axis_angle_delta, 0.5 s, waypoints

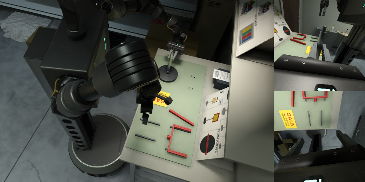R 351 -163 1160, 0 0 -100, 0 -100 0, 110. L 478 285 1029, -28 -96 1, -96 28 0, 17. Base. Camera 334 -612 1996, -3 55 -84, 99 10 3

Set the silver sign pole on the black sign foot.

right position: 0.0 0.0 0.0
left position: 0.5 0.4 -0.8; gripper: 0.0
base: 0.0 0.0 0.0
